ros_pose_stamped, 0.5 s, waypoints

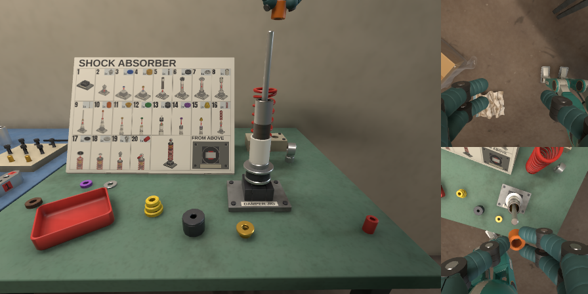R 347 -358 343, 0 -2 -100, -41 -91 1, 9, tips 0 -13 145, 12 13 146, -12 12 147. L 316 464 308, 0 0 -100, 0 -100 0, 60, tips 0 39 145, 12 -38 146, -12 -38 146. Base. Head -46 25. Camera 172 -66 275, 63 -65 -42, -72 -70 0
right_pose: {position: {x: 0.3472, y: -0.3581, z: 0.3435}, orientation: {x: 0.978, y: -0.208, z: 0.003, w: 0.007}}
right_gripper: {position: 0.0089}
right_thumb: {thumb_x: 0.0000, thumb_y: -0.0133, thumb_z: 0.1451}
right_index: {index_x: 0.0115, index_y: 0.0130, index_z: 0.1463}
right_middle: {middle_x: -0.0115, middle_y: 0.0125, middle_z: 0.1469}
left_pose: {position: {x: 0.3163, y: 0.4639, z: 0.3077}, orientation: {x: -1.000, y: 0.001, z: 0.000, w: 0.001}}
left_gripper: {position: 0.0596}
left_thumb: {thumb_x: 0.0000, thumb_y: 0.0390, thumb_z: 0.1453}
left_index: {index_x: 0.0115, index_y: -0.0377, index_z: 0.1461}
left_middle: {middle_x: -0.0115, middle_y: -0.0377, middle_z: 0.1461}
base: {forward: 0.0000, left: 0.0000, turn_left: 0.000}
head: {pan: -0.798, tilt: 0.431}

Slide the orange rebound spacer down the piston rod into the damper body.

right_pose: {position: {x: 0.3593, y: -0.3629, z: 0.3349}, orientation: {x: 0.978, y: -0.208, z: -0.006, w: 0.020}}
right_gripper: {position: 0.0000}
right_thumb: {thumb_x: 0.0000, thumb_y: -0.0014, thumb_z: 0.1396}
right_index: {index_x: 0.0115, index_y: 0.0039, index_z: 0.1430}
right_middle: {middle_x: -0.0115, middle_y: 0.0006, middle_z: 0.1420}
left_pose: {position: {x: 0.3163, y: 0.4640, z: 0.3076}, orientation: {x: -1.000, y: 0.001, z: 0.000, w: 0.001}}
left_gripper: {position: 0.0600}
left_thumb: {thumb_x: 0.0000, thumb_y: 0.0393, thumb_z: 0.1454}
left_index: {index_x: 0.0115, index_y: -0.0380, index_z: 0.1461}
left_middle: {middle_x: -0.0115, middle_y: -0.0380, middle_z: 0.1461}
base: {forward: 0.0001, left: 0.0000, turn_left: 0.000}
